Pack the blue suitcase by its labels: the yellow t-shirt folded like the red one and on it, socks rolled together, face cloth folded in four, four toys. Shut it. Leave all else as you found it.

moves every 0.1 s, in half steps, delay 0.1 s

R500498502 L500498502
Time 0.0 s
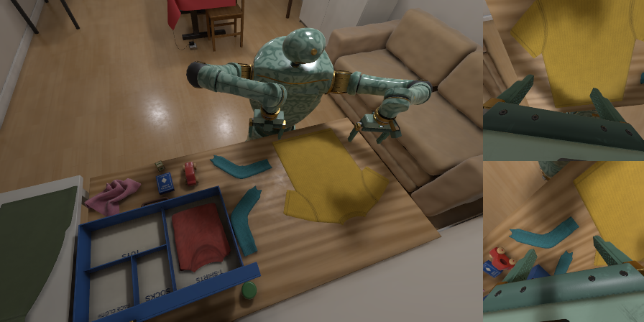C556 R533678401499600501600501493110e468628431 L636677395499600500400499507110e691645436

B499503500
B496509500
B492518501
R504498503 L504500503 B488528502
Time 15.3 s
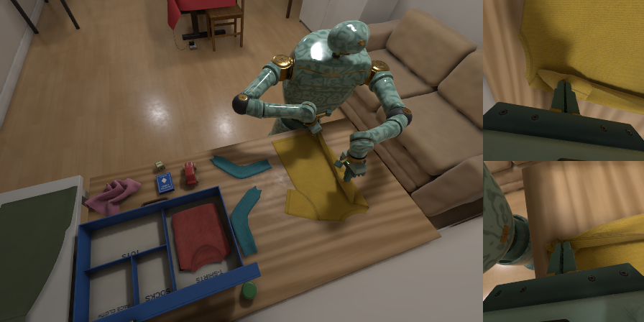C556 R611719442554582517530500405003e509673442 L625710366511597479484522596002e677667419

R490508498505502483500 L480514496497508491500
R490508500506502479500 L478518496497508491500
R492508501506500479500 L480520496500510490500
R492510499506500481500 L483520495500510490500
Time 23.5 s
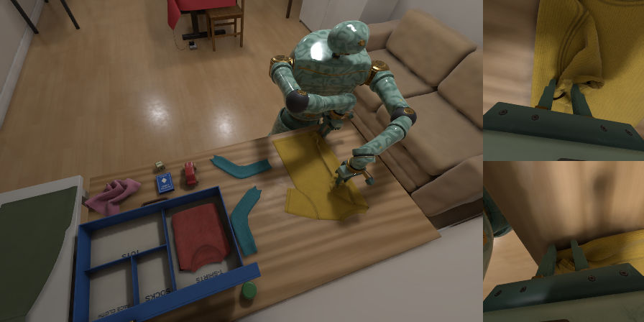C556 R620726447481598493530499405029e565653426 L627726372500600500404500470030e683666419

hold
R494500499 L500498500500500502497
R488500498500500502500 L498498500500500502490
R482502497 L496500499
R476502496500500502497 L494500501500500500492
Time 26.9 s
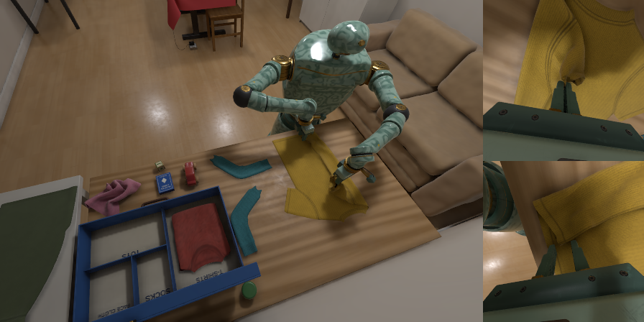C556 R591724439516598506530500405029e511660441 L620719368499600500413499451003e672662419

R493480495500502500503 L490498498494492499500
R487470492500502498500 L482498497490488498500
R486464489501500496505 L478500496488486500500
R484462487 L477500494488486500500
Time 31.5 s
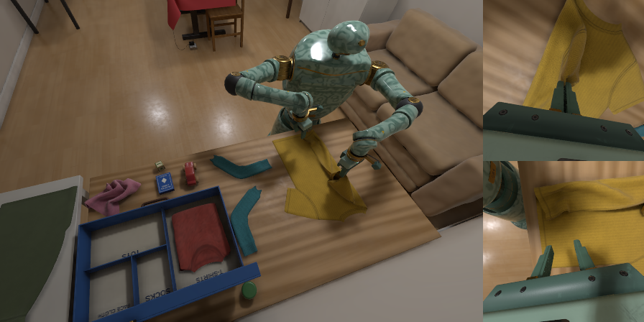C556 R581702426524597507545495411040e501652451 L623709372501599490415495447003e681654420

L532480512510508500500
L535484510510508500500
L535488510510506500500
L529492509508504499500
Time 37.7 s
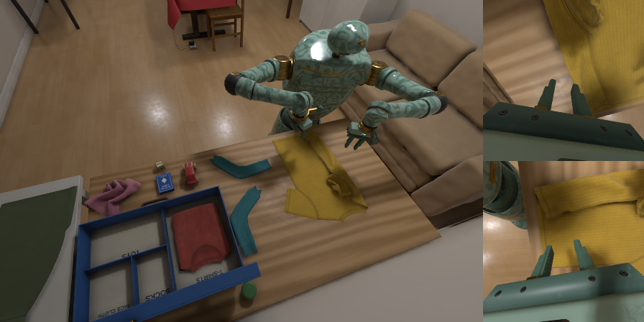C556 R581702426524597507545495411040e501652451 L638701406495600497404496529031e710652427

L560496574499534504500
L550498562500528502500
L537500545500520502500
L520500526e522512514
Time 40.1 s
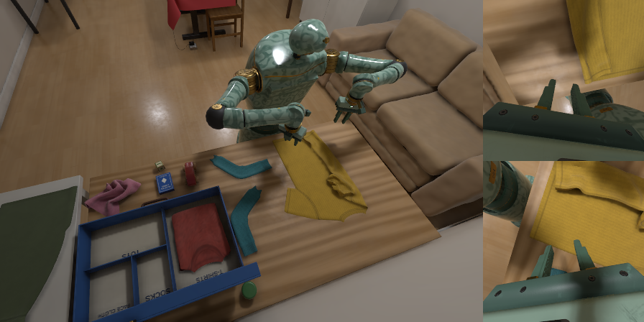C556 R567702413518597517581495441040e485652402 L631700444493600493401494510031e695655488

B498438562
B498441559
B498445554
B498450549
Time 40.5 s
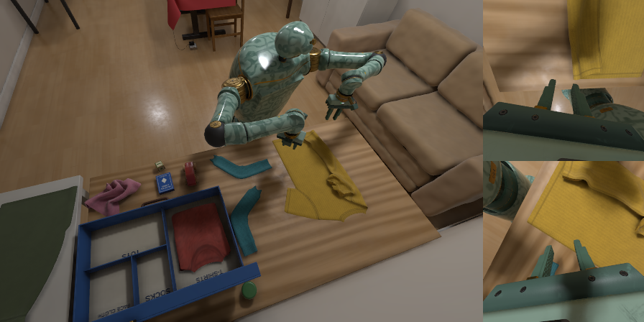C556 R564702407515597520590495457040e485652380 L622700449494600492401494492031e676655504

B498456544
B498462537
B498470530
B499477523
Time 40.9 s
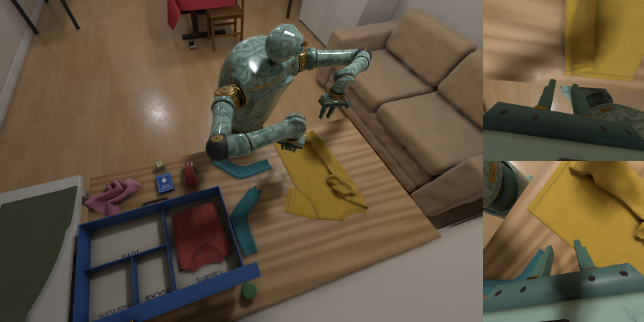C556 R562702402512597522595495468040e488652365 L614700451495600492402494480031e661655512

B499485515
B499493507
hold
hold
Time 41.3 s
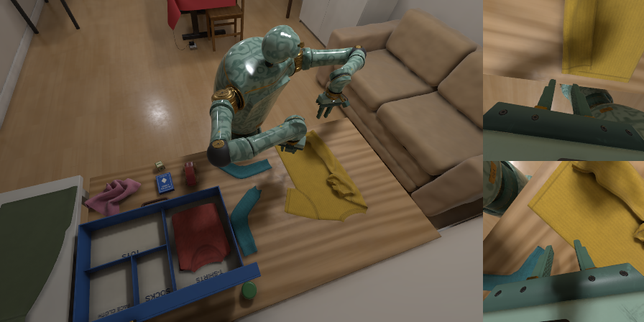C556 R562702400511597523596495471040e489652360 L612700451496600492403494476031e655655515

hold
hold
hold
hold
R498500489500508502500 L489500496500508500500
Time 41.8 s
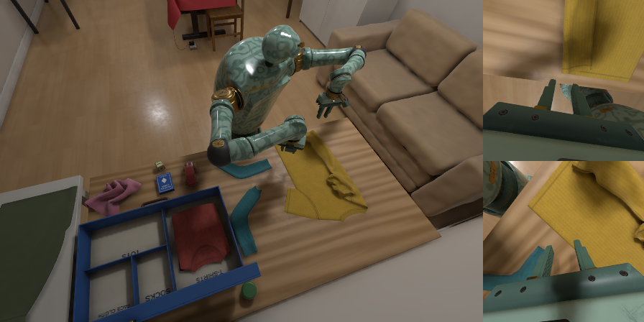C556 R562702401511597523596495471040e489652360 L612700451496600491403494476031e655655515

R494500477498516502500 L478500488500516498500
R492500464497524504500 L467500482500524498500
R491500458497530504500 L461498479500528498500
R492500456497532506500 L457500478500532498500
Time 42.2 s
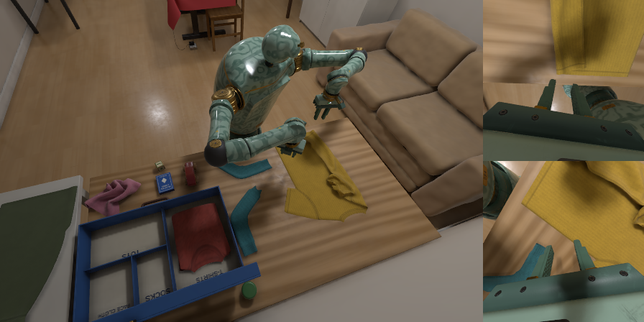C556 R561702396512597520592497462040e487652360 L608700449496600492401495487031e654655510

R490500455495534505497 L455502480500532498500
R492502456495534505500 L455504482500532498500
R492502456497532506500 L457504482500532498500
R494502456497532506500 L457504482500532498500
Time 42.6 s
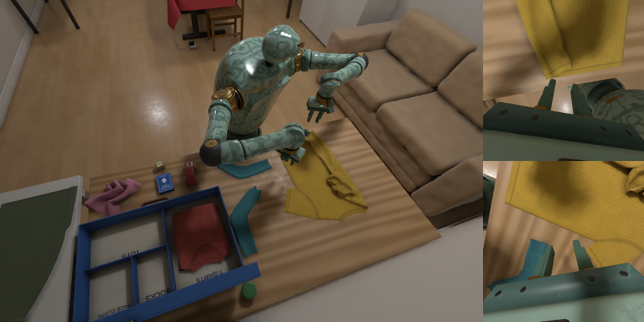C556 R560703385513598514578499438037e483653360 L598701444496600494401497513031e652655499

R495504459495532505500 L458504482500532498500
R496504457495534505500 L458506484500532498500e479514449
R493506458495534505500 L456508484500532498500
R495506459495532503500 L456508484502532498500
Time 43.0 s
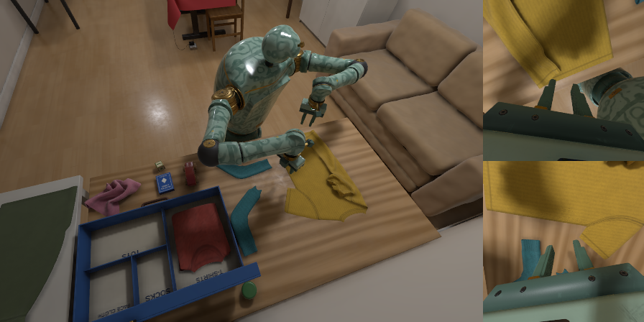C556 R559704376512599509561500421037e481653360 L589702440496600496407498536031e648656488

R495506459495532503500 L456508486500532498500
R495508460497532506500 L457510488500532498500
R497508461497532506500 L458512486500532498500
R499510461495532505500 L458512486500532498500
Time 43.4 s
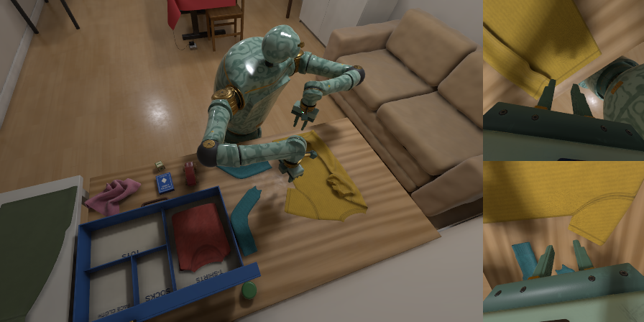C556 R558706367510599504541499409037e481653360 L580704437497600498418499557031e642658478

R499510461495534505497 L457512488500532498500
R499510463495534505500 L457514488500532498500e467524459
R499512461495532505500 L457516488500532498500e466528461
R499514461497532506500 L457516488500532498500e466524463
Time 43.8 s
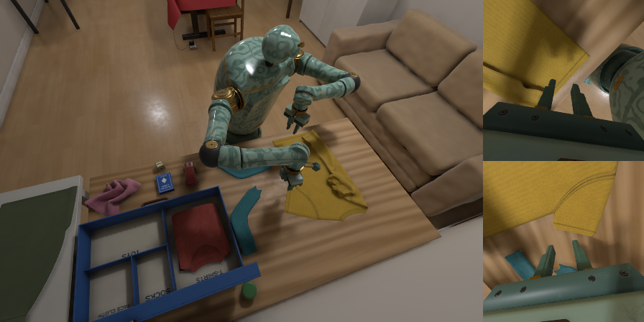C556 R558708359506600499517498401034e482654360 L571707433499600499434500575031e636662469

R499514463497532504500 L457516488500532498500e464522465
R499518463497532504500 L457522488500532498500
R501526462499532504500 L455530490500532498500
R502548464503528505500 L456550494500530500500
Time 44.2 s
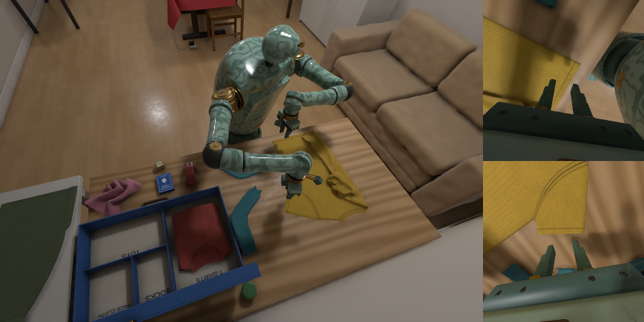C556 R559711352503600496496497400034e485655360 L563711431500600500450500587031e628667461

R502566468504524503500 L462564495500526502500
R500560478504518501500 L470560499498518502500e475566491
R501542486502510498500 L480540500498512500500e480548496
R501520494500504498500 L489520502e490526498
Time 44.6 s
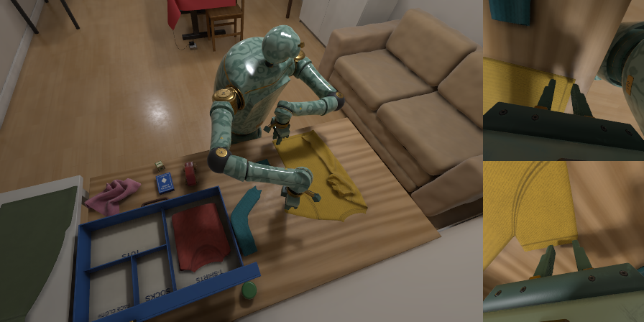C556 R559724344500600500477500403034e489661359 L555724429500600500468500595031e621679457

R500506498500502500500 L496506501500502500500e498508500
hold
hold
hold
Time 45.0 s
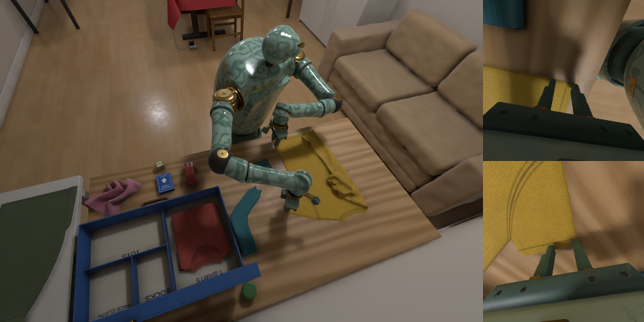C556 R560726344500600500476500403034e489662359 L554726429500600500470500596031e620682457

hold
R500504502 L501506496
R499510504 L503512492
R499510504 L503510494
hold
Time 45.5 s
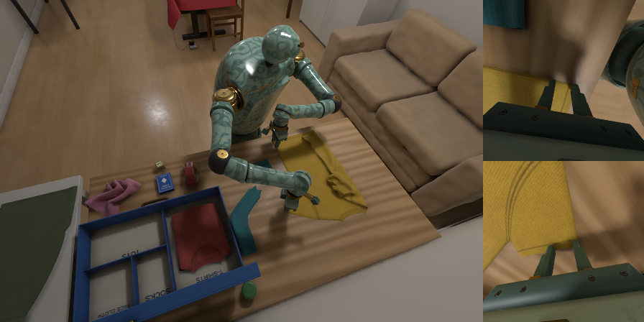C556 R560727344500600500476500403034e489663359 L555727429500600500470500595031e620683457

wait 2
L500500502
R498502500 L500502502
R498504502 L498504502
R500506502 L498506500
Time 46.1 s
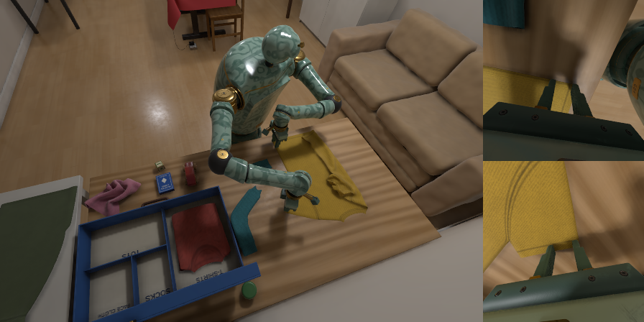C556 R559728344500600500476500403034e489663359 L555728428500600500470500595031e620684457

R500506502 L500506500
R500504500 L500504502
R500506500 L500504502
L500506500
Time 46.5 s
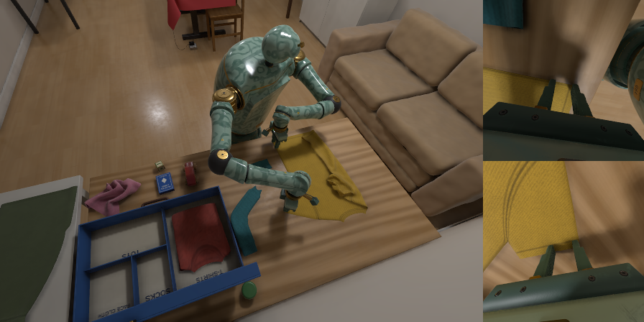C556 R559729344500600500476500403034e489664359 L555729428500600500470500595031e620685457

hold
R500504500
R500504502500500500494 L500504500498500500497
R501504504 L500504498
R501506504500500500494 L501504496500500500493
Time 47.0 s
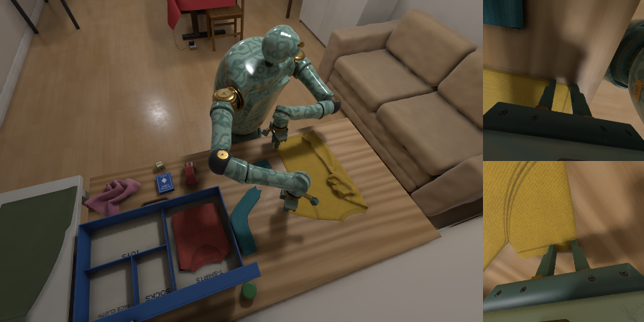C556 R559729344500600500476500403028e489664359 L555729428500600500470500596028e620685457

R501504506 L503504494
R501504506500500500496 L503504494500500500497
R501506506
R501506504500500500496 L501504496498500500495
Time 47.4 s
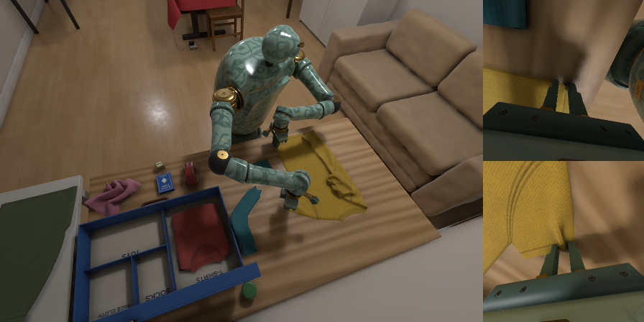C556 R560729345500600500476500403020e489664359 L555729427500600500470500595020e620685457

R501504506 L501504494
R501504506500500500495 L501504494500500500496
R501504506 L501504494
R501506506500500500497 L503504494500500500496
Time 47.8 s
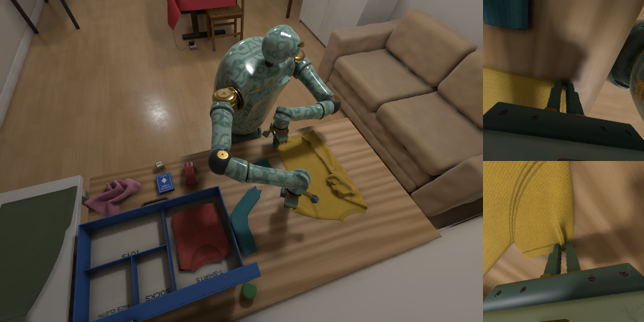C556 R560729346500600500476500403011e489664359 L555729427500600500470500595011e620685457

R501506508 L503504492
R501504506500498500495
L501504496
hold
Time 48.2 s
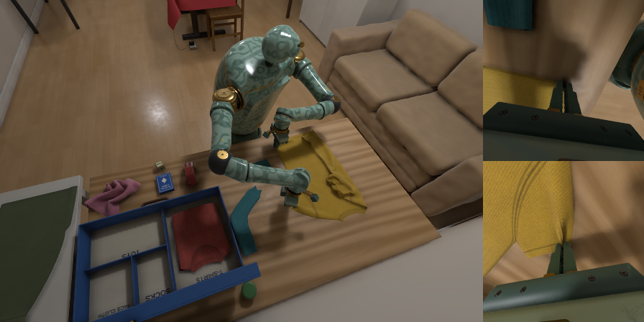C556 R560729347500600500477500403003e489664359 L556729426500600500470500595006e619685457

hold
R500506502
hold
hold
R500504500
hold
R500506500
hold
hold
hold
R500504500
hold
hold
hold
R500506500
L500506500
hold
L500504500
R500504500
hold
hold
R500506500
hold
hold
R500504500
hold
hold
R500506500
hold
hold
R500504500
L500506500
hold
R500506500 L500504500
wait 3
R500504500
hold
hold
R500506500
hold
hold
R500504500
L500506500
hold
R500506500 L500504500
hold
hold
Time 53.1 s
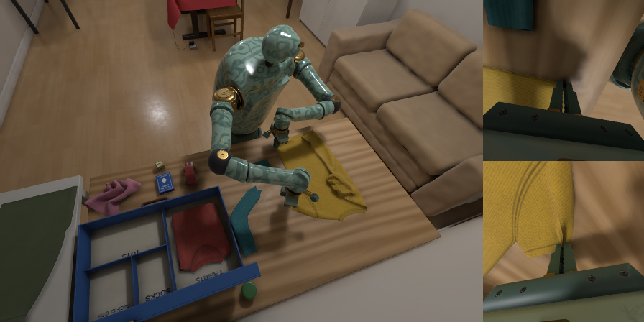C556 R560729347500600500477500403003e489664359 L556729425500600500470500595006e619685457

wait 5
L500500500
hold
hold
hold
L500500500
hold
hold
hold
L500500500500500500504
hold
L500500500500500500495
hold
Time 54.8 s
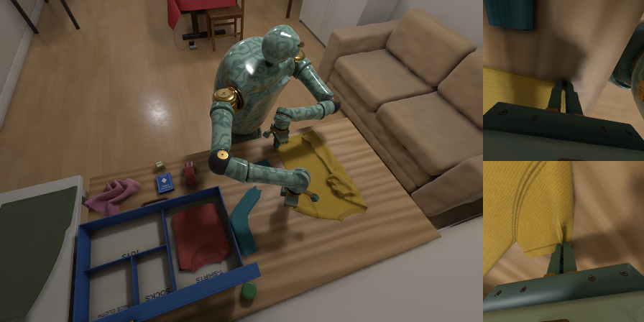C556 R560729347500600500477500403003e489664359 L556729425500600500470500595009e620684457

hold
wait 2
L500500500500500500490
hold
hold
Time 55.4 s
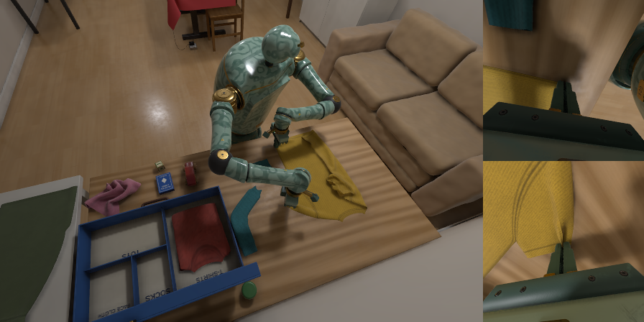C556 R560729347500600500477500403003e489664359 L556729425500600500470500595003e620684457

hold
hold
L500502500
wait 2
R500494500498498500500 L500500498497502504500
R502482500498494502500 L502496498497502508500
R508466501496490501500 L504488501496500509500
R513454504496486501500 L506480503496500511500
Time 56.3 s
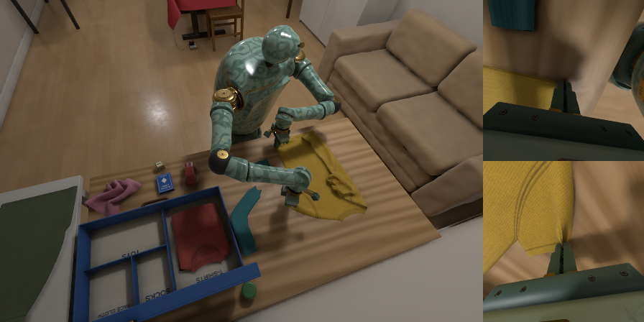C556 R561726347500600499479499402003e489663359 L556728425497600498471501596003e621686458

R515452505494486501500 L505478505498500514500
R519456506493486503500 L507480505498500514500
R525460507495486503500 L509480506498500512500
R529462509496486501500 L511482506496500511500
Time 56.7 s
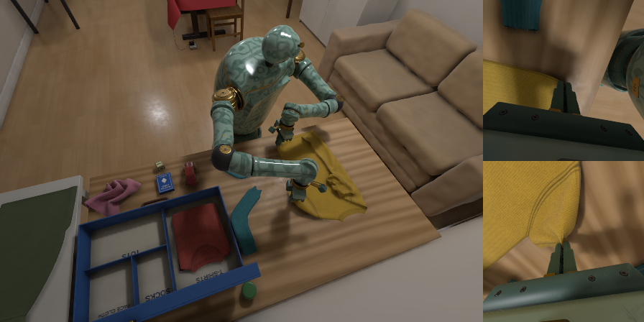C556 R564718348499600495488495401003e492658359 L557724426489599496470500596003e625687462

R533464510494486501500 L513484504496500511500
R535468510494486501500 L513484504498500512500
R539472511495486503500 L515486507498500512500
R539474511496488501500 L515488507498500510500
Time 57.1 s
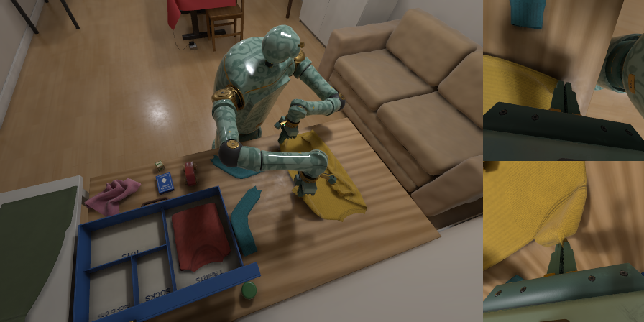C556 R571710350499600491500491400003e499653360 L560720427479598493470500596003e629689466

R540476513496488501500 L517490507496500509500e516520525
R541478511494488501500 L517490507498500510500
R545482512494488501500 L517492507498500510500
R544484514496488501500 L517492507498500510500
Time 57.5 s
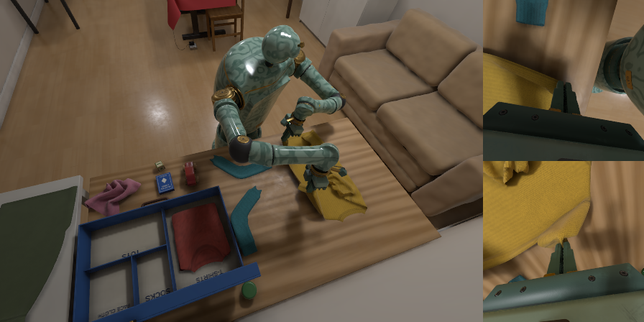C556 R580705353498599487509487401003e508650362 L564718428472596491470500596003e633693472

R544488514495488503500 L517494507498500510500
R544490514495488503500 L519494508496500509500
R546492514496488501500 L519498508496500509500
R546494514496488501500 L519498508498500510500
